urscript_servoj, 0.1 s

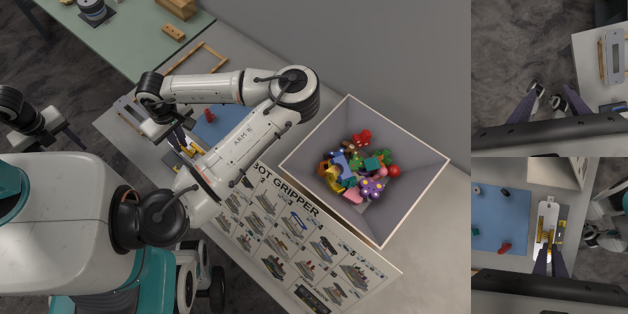R joints 104 52 -108 132 -88 79 34, 329 -186 122, 1 0 -100, -71 70 0, 10. L joints 112 39 -116 131 -84 71 -51, 319 140 119, 0 0 -100, 67 -74 0, 70. Torso joints 366. Base. Camera -83 -388 900, 42 5 -90, -2 -100 -7
servoj([1.8233, 0.9005, -1.8850, 2.3099, -1.5362, 1.3779, 0.5856]) # right
rq_move(235) # right
servoj([1.9536, 0.6801, -2.0187, 2.2905, -1.4699, 1.2311, -0.8840]) # left
rq_move(116) # left
set_torso([0.366])
set_base([0.000, 0.000, 0.0000])

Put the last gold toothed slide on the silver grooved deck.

servoj([1.8194, 0.8971, -1.8864, 2.3049, -1.5358, 1.3779, 0.5837]) # right
rq_move(254) # right
set_base([0.000, 0.000, -0.0004])
